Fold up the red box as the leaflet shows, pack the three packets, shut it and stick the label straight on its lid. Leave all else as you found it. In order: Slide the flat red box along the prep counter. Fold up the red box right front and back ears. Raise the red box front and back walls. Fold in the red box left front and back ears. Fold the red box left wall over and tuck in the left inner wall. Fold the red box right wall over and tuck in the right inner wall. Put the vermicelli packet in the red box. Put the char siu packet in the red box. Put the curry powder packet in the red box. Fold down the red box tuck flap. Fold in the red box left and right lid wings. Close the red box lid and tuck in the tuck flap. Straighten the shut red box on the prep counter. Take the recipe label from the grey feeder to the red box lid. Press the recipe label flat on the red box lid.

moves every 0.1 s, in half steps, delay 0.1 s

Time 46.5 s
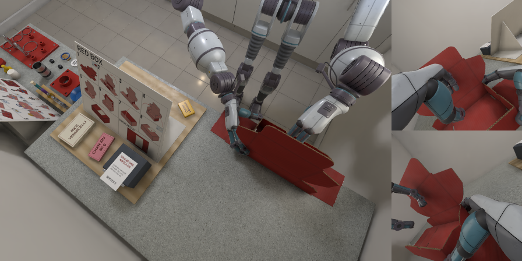C568 R558681319580534450448497414119t521482648i532640645m508640650e490651475 L579652304479594473561534571053t521479653i530405655m506405654e667670411

Rt495526504i499483505m498482503 L472490460490472510500e490496490
L465496449489480509500e493490475
L465504446490486508500e484490477
Rt495527504i500483505m499482503 L473502452491488506500e485492480
L487500466493484503500m500497501e493494485
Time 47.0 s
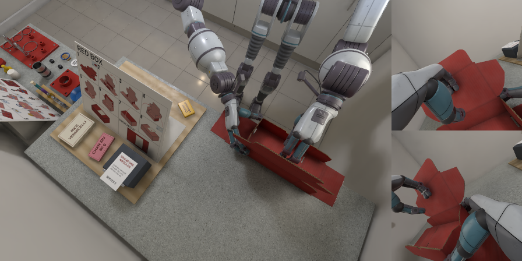C568 R558681319580534450448497415119t521482648i531640645m507640650e491651475 L571650292478590462545544578053t521479653i530405655m506407654e663668406

L520504499500476500500e499506512
L551504528506468499500m500497500e520510524
L564508538510464500500i500498500m500498500e519514533
L565508526510462502500e516510523
L553508505511464508500m500501500e510502507
